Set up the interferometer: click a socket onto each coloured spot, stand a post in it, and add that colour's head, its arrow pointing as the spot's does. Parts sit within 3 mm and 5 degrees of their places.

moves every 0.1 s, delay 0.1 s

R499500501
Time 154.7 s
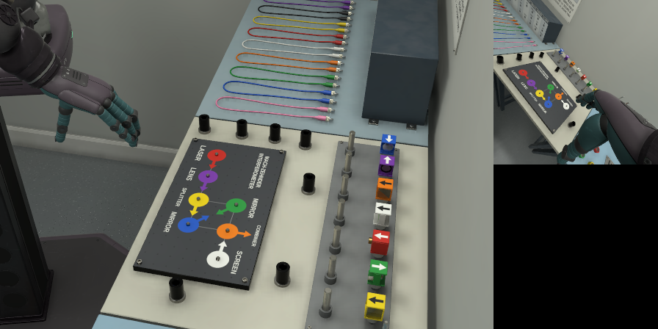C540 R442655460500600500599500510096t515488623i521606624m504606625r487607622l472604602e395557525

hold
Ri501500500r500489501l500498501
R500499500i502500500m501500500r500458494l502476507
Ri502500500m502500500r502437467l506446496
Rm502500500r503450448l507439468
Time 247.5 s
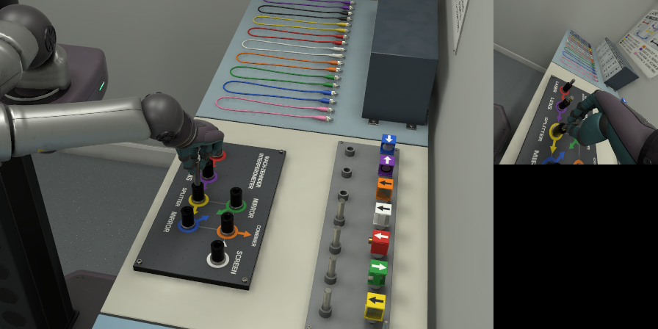C540 R479699493501600506546494589003t515535624i524551625m506555625r490543556l478542551e393630423

R499517501
R499517501t500508498
R499513501e500510499
R499509501e499507499
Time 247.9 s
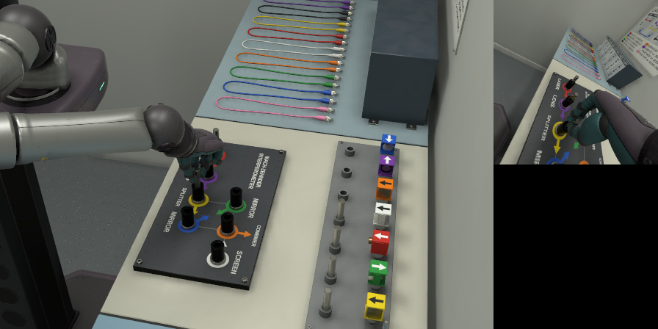C540 R479705493501600506546494589004t515535624i524551626m506555625r490543556l478542551e394633423

R499505500
R500503500
R500501501
hold
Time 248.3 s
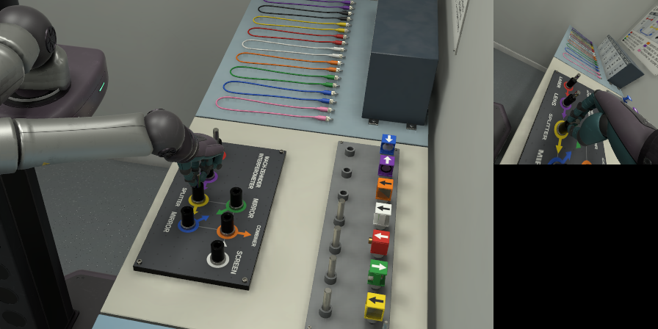C540 R479707493501600506546494589004t515535624i524551626m506555625r490543556l478542551e395634423

hold
R499501500t500506498i499498499m500496498
Rt500502500i500499500m500499500
Rt500499500i500501500m500501500
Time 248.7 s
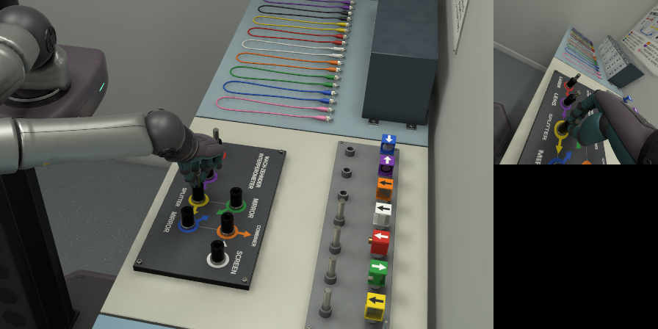C540 R479707493501600506546494589004t515534624i524552626m506555626r490543556l478542551e395634423

R499499501t500497500i500503500m500503500
R499490501t500495500i500506500m500505500
R500479501t500484500i501521500m500517499r500498503l500498504
R501472499t500489500i500519499r500497504l500499503
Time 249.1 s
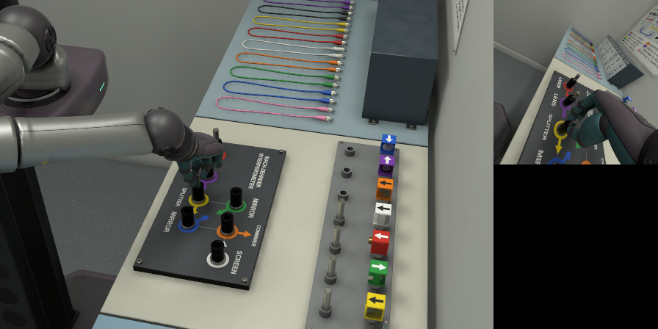C540 R479704493501600506546494589019t515528625i524560626m506563626r490542557l478541552e394632423

R504472497500501500500t500494500i499512499m500510500r500498506l501498506
R511477491500504500500m500502500e498492500
R520483484500508500500l500500503e503495500
R531490474500514500500r500500502l500500502e508495500
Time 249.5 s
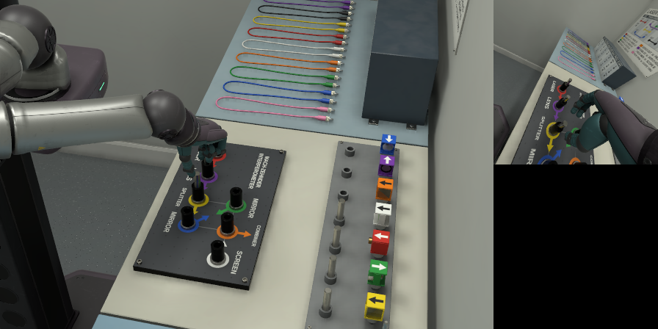C540 R483695490501600506550494586036t515521625i523572625m506572625r490540563l479539557e394628423

R538496468500519500500r500500502l500500502e510490500
R544499463499523499500r500500502e515487501
R547501460499525499500r500500502e518486501
R548502459499526499500e522485502
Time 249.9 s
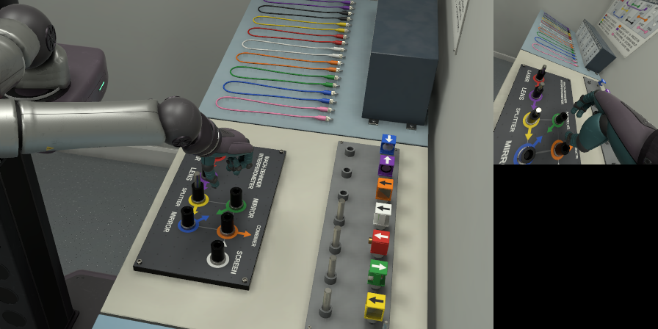C540 R498695477503600505571495571036t515521625i523572625m506572625r490540565l478539559e399625423

R548502459499527500500e526483503
R548503459499527500500
R549502460499527499500
R549502460499527499500
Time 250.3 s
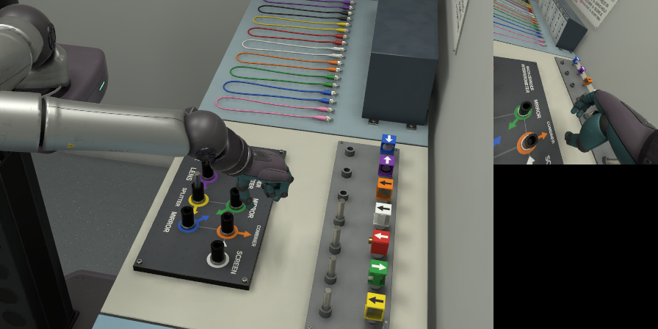C540 R516696462503600503590495544036t515521625i523572625m506572625r490540566l478539559e409618425

R548502460499527499500e539478511
R547503460499526499500e540483512
R545505462499523499500
R538508468499517499500
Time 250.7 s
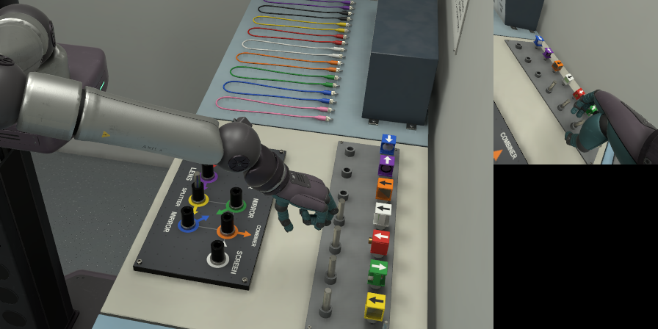C540 R533697448505600502599495513036t515521625i523572625m506572625r490540566l478539559e423612429

R529511476499510500500
R517511485
R508509493
hold
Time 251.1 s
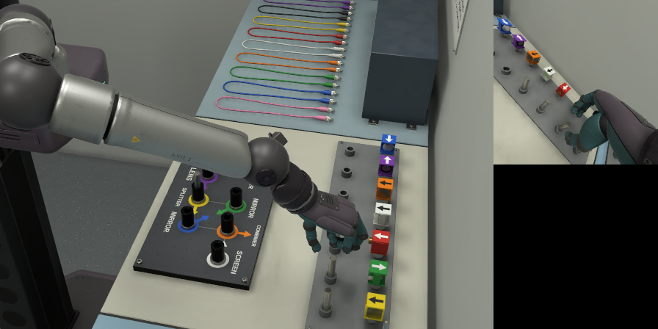C540 R541702441504600501600496505036t515521625i523572625m506572625r490540566l478539559e430615430

R500502500
hold
hold
hold
R499509501500500499500t500506500i500496500m500495500
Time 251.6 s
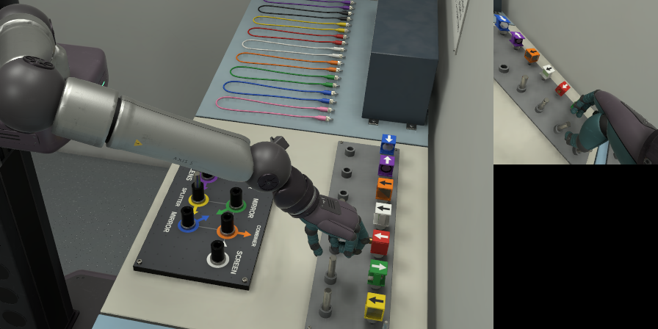C540 R541702440505600501600495505036t515521625i523572625m506572625r490540566l478539559e431616430

R499519502
R499524502t500505500i500496500m500495500
R499521501t500505500i500496500m500495500e506510500
R499513500t500505500m500495500e503506500
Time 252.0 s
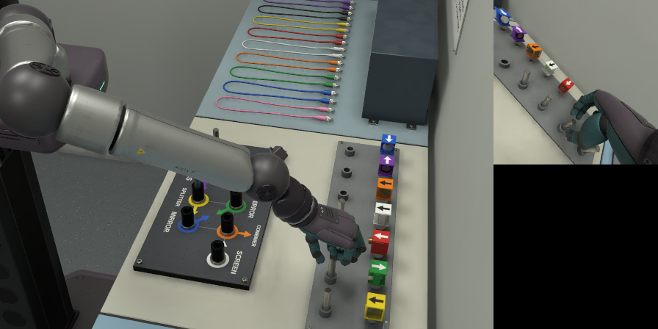C540 R541709441505600501600495505024t515528625i523567625m506566625r490540566l478539559e433619430

Ri500496500m500495500e501503500
Rt500505500i500496500m500495500e500501500
Rt500505500i500496500m500495500e500501500
Rt500505500i500496500m500495500
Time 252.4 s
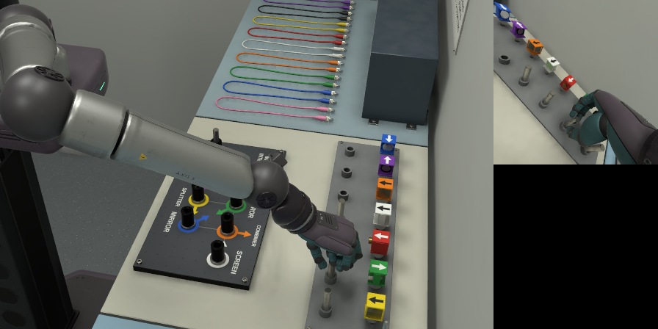C540 R541711441505600501600495505012t515534625i523562625m506560625r490540566l478539559e433620430

Rt500505500i500496500m500495500
Rt500505500i500496500m500495500
Rt499500500i500496500m500500499
Rt500504499i500499500m500498499
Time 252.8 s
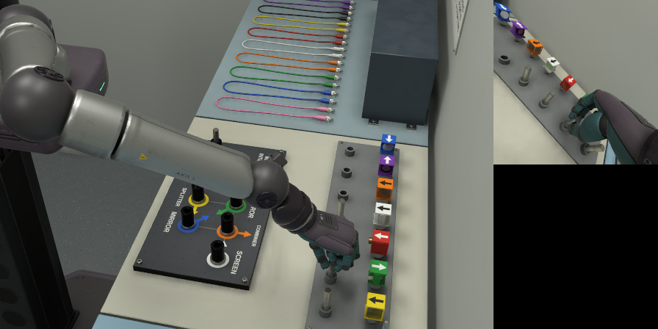C540 R541711441505600501600495505006t515536625i524559626m506556626r490540566l478539559e433620430

Rt500509497i500498499m500497498r500500499l501500499
Rt501513496i499497498m500495498r500500497l501500497
Rt501509497
Ri499496499r500500497
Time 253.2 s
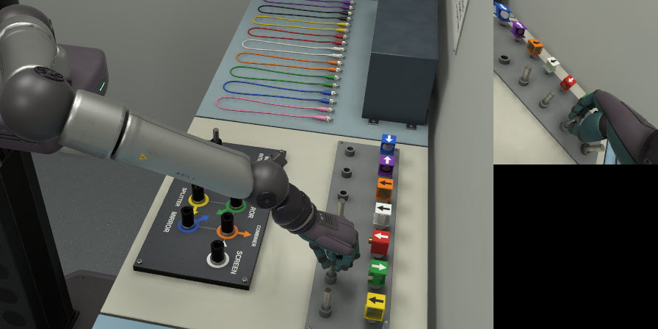C540 R541711440505600501600495505005t516538625i524559625m507556625r490540563l479539557e433620430

R499498501r500500497l500500498
R499490501l500500498e498496500
R498481502t500509497r500500497l500501498e495491500
R492476505499499499500r500500497l501501498e490485500
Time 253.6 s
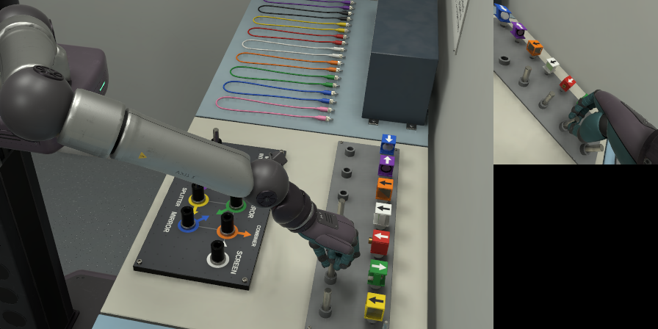C540 R541708441505600501600495505005t516538624i524559626m507556625r490540560l479540555e432618430

R484477508499498500500e484484499
R473481514500495500500t500510497i499495498m499495498r500501498l500501498
R464484519500492500500t500511497i499494498m499494498
R454487524500489500500t501512496r499501498l500501498
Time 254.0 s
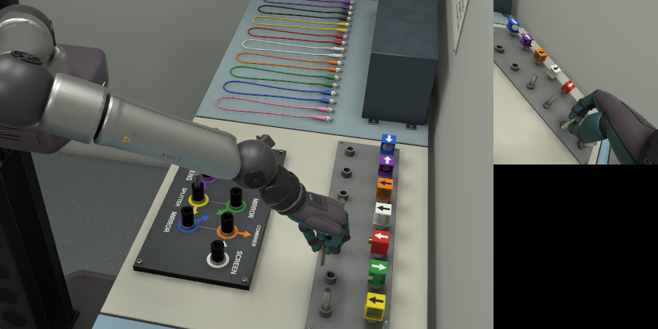C540 R533701445506600500599494510004t515539624i524559625m506555625r490541558l479541552e424612429

R447489527500487500500r499501499l500501499e454494493
R443491529500486500500i499493498e450499493
R442492530500485500500r500502499e448503494
R443493531500485500500e450503497
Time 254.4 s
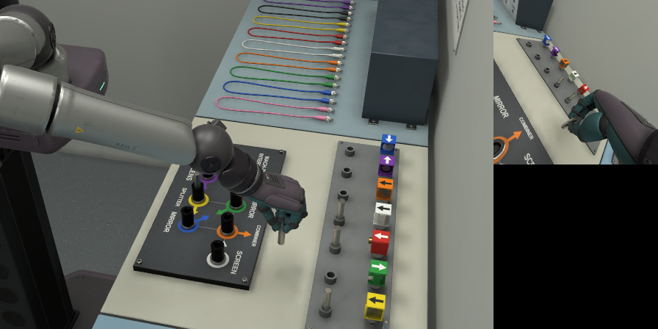C540 R514698454506600500596494526002t516539624i524559626m506554625r490542556l478542551e407610427

R443493531501485501500e450506499
R443493531501486501500e448509501
R442493530501486501500e446512503
R444494529500486500500t500510497i498492497m500497499e449511506
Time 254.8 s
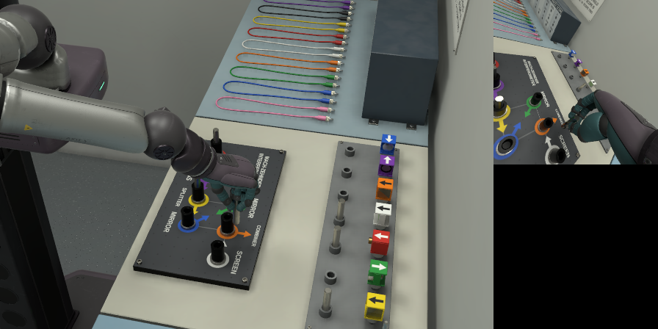C540 R493695465505600502590494543002t516540624i525560626m506553625r490543556l478542551e389612427

R447497527500488500500e454510509
R457502523500491500500
R467507518
R481508511
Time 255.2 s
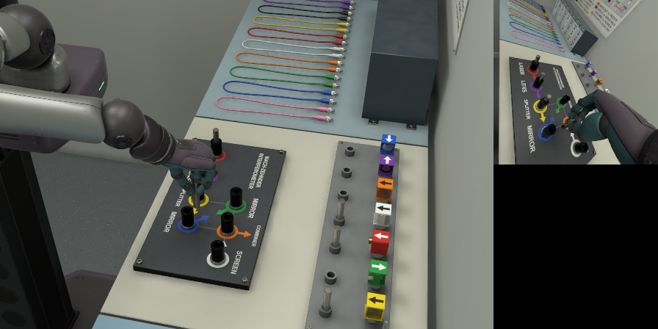C540 R476696474506600502584494553001t515540624i524559625m505553625r490543556l478542551e374614430

R491507505
R497504502t501508497m501500500
Rt501506498m501501500
R500501501
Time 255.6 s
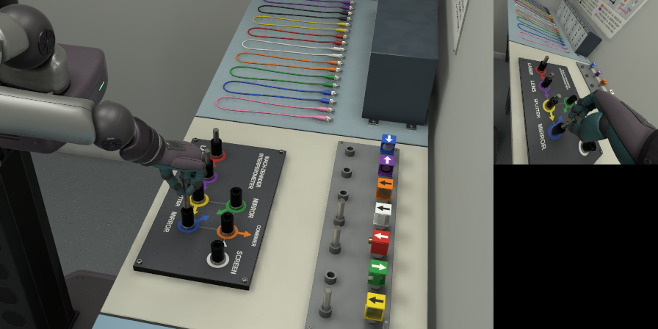C540 R475697474505600502584494553002t515539624i524559625m506553625r490543556l478542551e373614431

Ri498493498
hold
hold
R499501498503500500500
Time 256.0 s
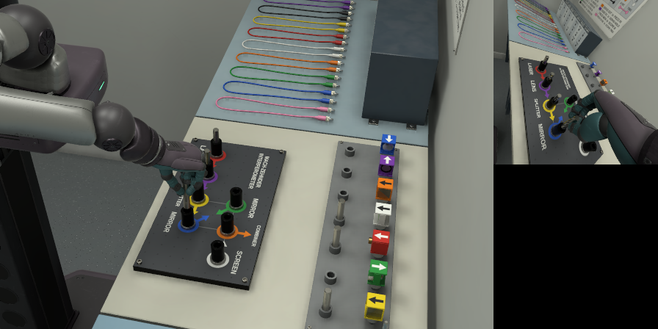C540 R475698475505600502584494553002t516539624i524560626m506553625r490543556l478542551e373614431

R499503496506500500500
R499506496
R499509499503500499500
R499513501
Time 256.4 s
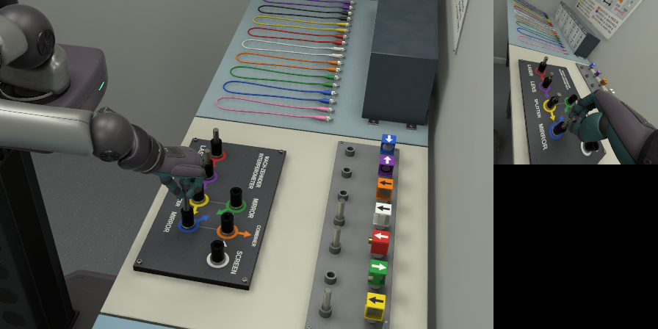C540 R474700473505600508584491553002t516540624i524560626m506553625r490543556l478542551e371620430

R500516501
R500516501
R500514501e504509497
R500510501
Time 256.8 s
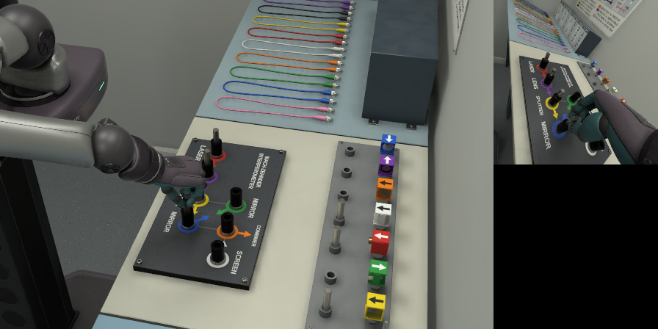C540 R474705474506599508584491553002t516539624i524560626m506553625r490543556l478542551e372623429

R500506500
hold
hold
hold
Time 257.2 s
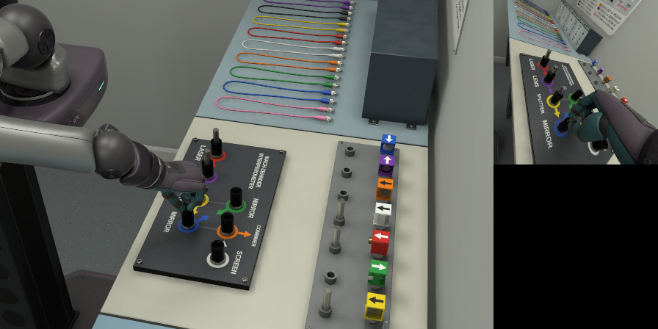C540 R474707473506599508584491553002t516539624i524560626m506553625r490543556l478542551e372625429

R500501501t500504499i499496499
R500502501t499500500i500499500
Rt500498500i500502500m500502500
R499499501t500496500i500504500m500505500
R499489501t500489499i500510499m500513500r500499502l500499501
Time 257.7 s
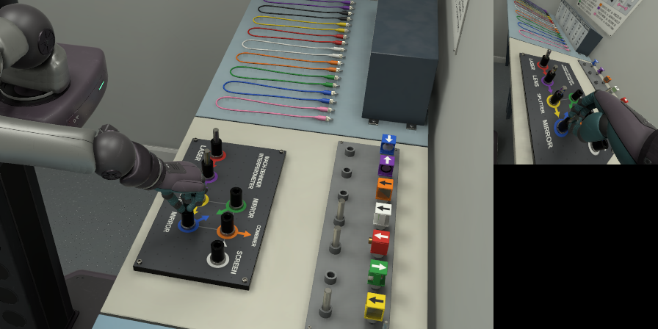C540 R475707473506599508584491553007t515537625i525562626m506555624r490543556l478542551e372625428

R500477501t500484500i499515499m500521501r500500504l501498505
R502471501i499508500r500499503l500499503
R507471501t500493500i499502500m500507501r500498506l501498503
R518477502m500499500l501498503e516490497
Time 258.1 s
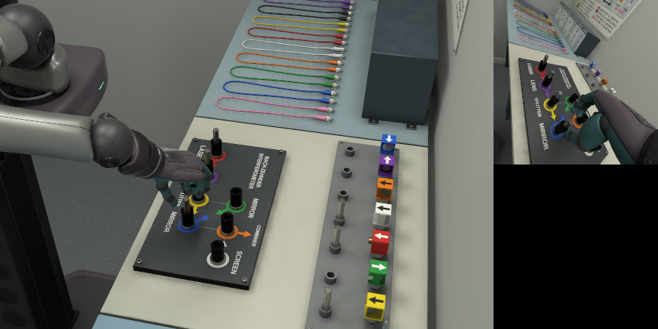C540 R475699473506600508584491553037t515522624i524574626m506574625r490541561l478540555e371620430

R531484503i500498500r500500503e533492492
R545492503499499501500r500500502l500500502e550493487
R556497503r500500502e563494487
R563500504498500500500l500500501e570497490
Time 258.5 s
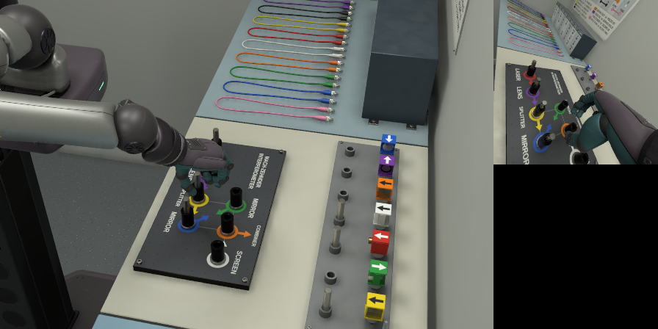C540 R489695474505600507584492554035t515522624i524572626m506572625r490540565l479539558e387617426

R566502505l500500502e570501494
R567502505498500500500r500500501e568504498
R567503504e568507503
R566503504498500500500e563510506
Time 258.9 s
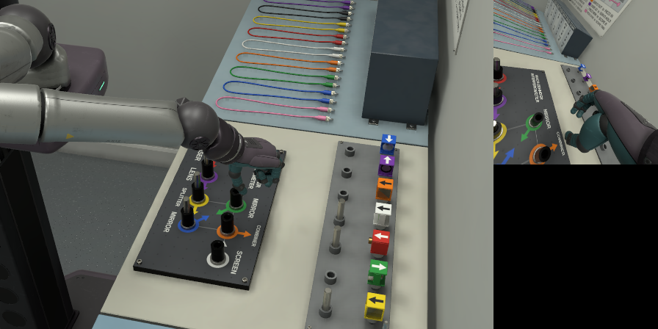C540 R514696475504600506584494554035t515522624i524572626m506572625r490540566l479539560e412619425

R566503504e561511510
R565503504498500499500e559516513
R562505504e556517516
R553508504498500500500e547518516
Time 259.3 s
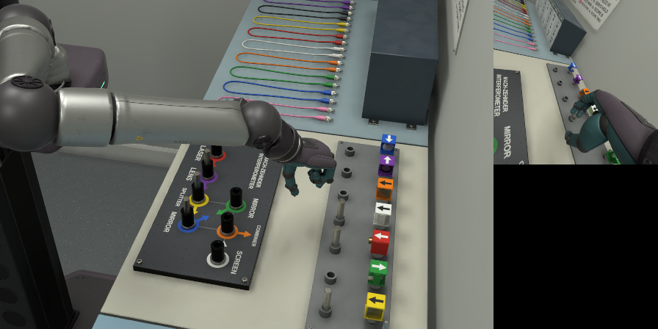C540 R538697477504600504584495554035t515522624i524572626m506572625r490540566l479539560e434624429

R542511503
R525511502
R512509500
R503505500
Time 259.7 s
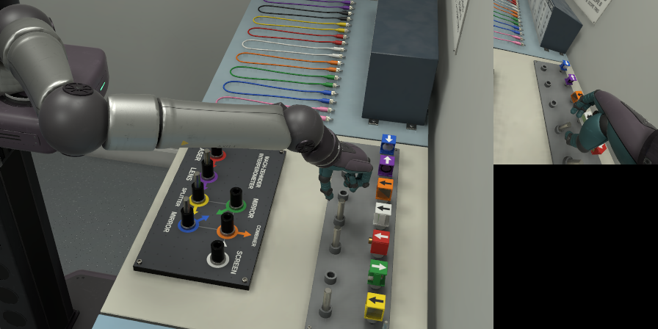C540 R549701477503600503584496554035t515522624i524572626m506572625r490540566l479539560e444629433

hold
R500500501500500499500
hold
hold
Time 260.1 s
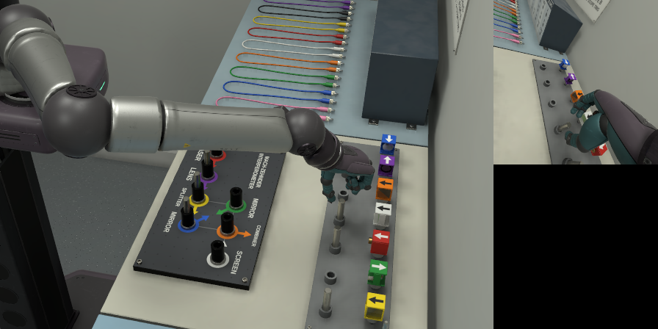C540 R550702477504600503584495554035t515522624i524572626m506572625r490540566l479539560e444629433

R499509500t500504500i500494500m500495500
R498518499
R498523499t500504500i500494500m500495500
R499521500t500504500i500494500m500495500
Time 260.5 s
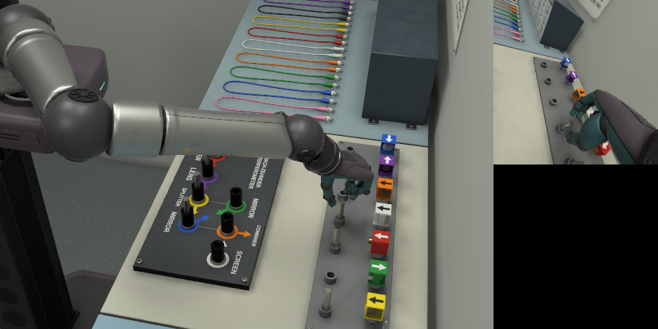C540 R549707477504600503584495554026t515526624i524566626m506567625r490540566l479539560e445632433

Ri500494500m500495500
R499505500t500504500i500494500m500495500
R499501500t500504500i500494500m500495500
Rt500504500i500494500m500495500
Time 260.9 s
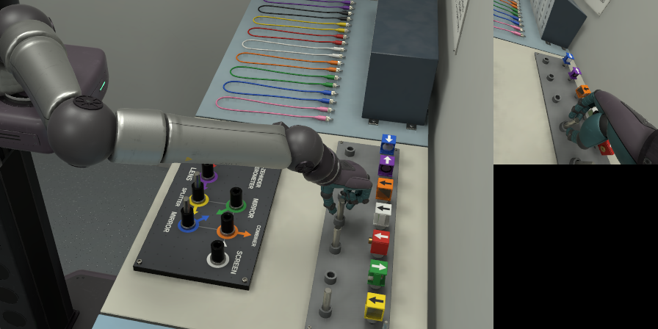C540 R550710477504600503584495554015t516530624i524559626m506561625r490540566l479539560e445634434

Rt499504500i500493499m500495500
Rt499504500i500493499m500495500
Rt500504500m500495500
Rt500501500i500499500m500499500
